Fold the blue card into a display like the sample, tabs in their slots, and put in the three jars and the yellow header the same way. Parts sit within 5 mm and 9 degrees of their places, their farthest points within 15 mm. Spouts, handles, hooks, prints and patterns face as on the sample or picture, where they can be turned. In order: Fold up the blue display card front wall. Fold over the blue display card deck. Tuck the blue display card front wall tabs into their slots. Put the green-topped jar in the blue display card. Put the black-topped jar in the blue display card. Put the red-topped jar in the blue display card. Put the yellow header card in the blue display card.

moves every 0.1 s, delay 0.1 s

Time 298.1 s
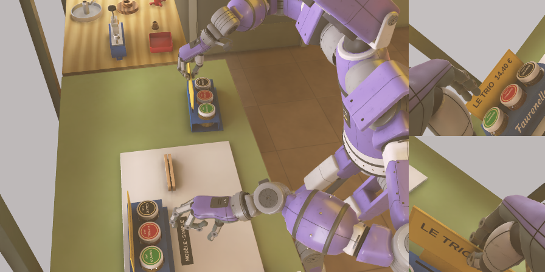C547 R490730536495600502401496486000t515540624i523553625m507553625r490543556e569691593 L496728388460591487590537478076t515499625i524408625m506407626r490460566e601688350

R500503500501501498500
hold
R500500500
hold
hold
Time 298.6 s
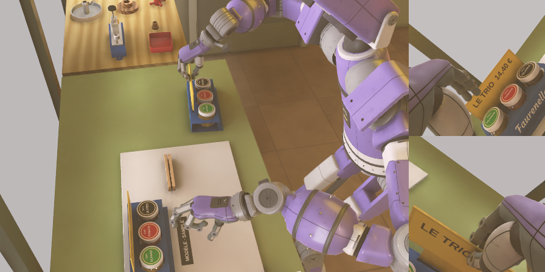C547 R490732536497600503401498488000t515540624i523553625m507553625r490543556e568693592 L496728388460591487590537478076t515499625i524408625m506407626r490460566e601688350

R500501500
R500502500
R500503501
R500503501
R500504500
